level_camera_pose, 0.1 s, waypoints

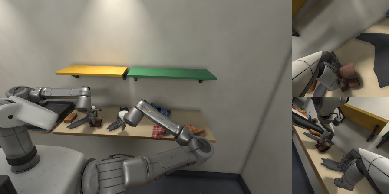R -145 559 771, -15 94 31, -42 -34 84, 31, tips 15 27 134, 24 74 135, 6 75 135, -11 75 131. L -343 583 858, -2 99 10, 16 10 -98, 18, tips 15 -32 135, 25 -66 136, 6 -66 136, -12 -60 131. Base. Camera 622, 1 42 91, 100 -2 0
R464640443485594531458466584031t500500500i500500500m500500500r500500500 L414646465498599510516510402018t500500500i500500500m500500500r500500500 B500500500

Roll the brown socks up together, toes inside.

R464640442486594531460466585031t499500500 L414645463499600503516503401001t500497499i500502500m500501500r500501500
